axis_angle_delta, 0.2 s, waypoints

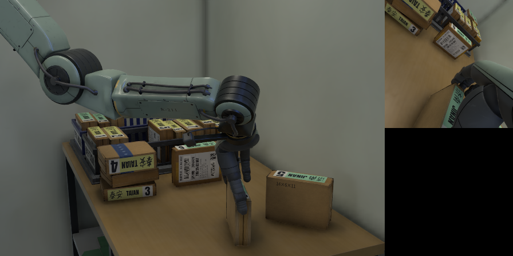R 545 -375 88, 16 -7 -98, 42 91 0, 115, tips 20 -18 144, 27 133 144, 5 132 147, -16 127 145. Base. Camera -22 -1221 521, 46 84 -27, 88 -48 -1

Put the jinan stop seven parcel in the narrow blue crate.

position: 0.0 0.0 1.5; rotation: 0.91 -0.42 0.01 0.3; thumb: 0.0 0.7 0.1; index: 0.0 -0.9 0.3; middle: 0.0 -0.9 0.2; ring: 0.0 0.0 0.0
base: 0.0 0.0 0.0
